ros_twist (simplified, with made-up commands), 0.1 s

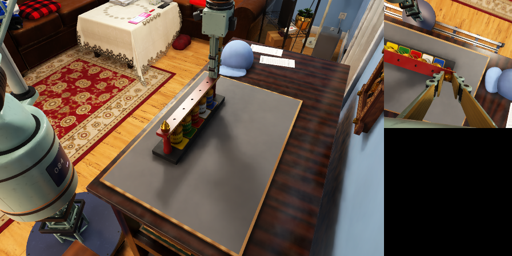R 713 300 164, 0 0 -100, 33 95 0, 27. Camera 622 -562 707, 0 70 -71, 100 0 0

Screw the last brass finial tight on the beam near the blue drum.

twist: {linear: {x: 0.000, y: 0.000, z: 0.000}, angular: {x: 0.00, y: 0.00, z: -1.48}}
gripper: {position: 0.018}
